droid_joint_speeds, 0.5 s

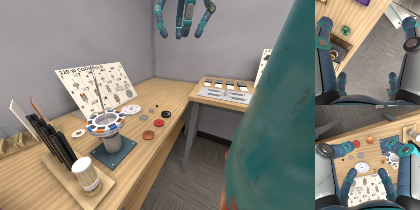R joints 64 94 -32 137 118 -100 26, 271 -329 1152, 1 0 -100, 78 63 1, 60, tips 0 -36 123, 36 0 123, 0 37 123, -37 0 123. L joints 87 100 -59 139 -61 93 -29, 269 330 1152, 1 1 -100, 0 -100 -1, 126, tips 0 73 123, 73 0 123, 0 -73 123, -73 0 123. Torso joints 498. Base. Head -51 28. Camera 131 -71 1120, 56 -68 -47, -77 -63 0

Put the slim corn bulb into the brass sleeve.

[0.00, 0.00, 0.00, 0.00, 0.00, 0.00, -0.01, 0.53, 0.000, 0.000, 0.000, 0.000, 0.000, 0.000, 0.000, 0.000, 0.000, 0.000, 0.000, 0.000, 0.00, 0.01, 0.01, 0.01, 0.01, 0.00, 0.02, 0.00, 0.000, 0.000, 0.000, 0.000, 0.000, 0.000, 0.000, 0.000, 0.000, 0.000, 0.000, 0.000, 0.000, 0.005, -0.001, 0.021, 1.49, -0.11]
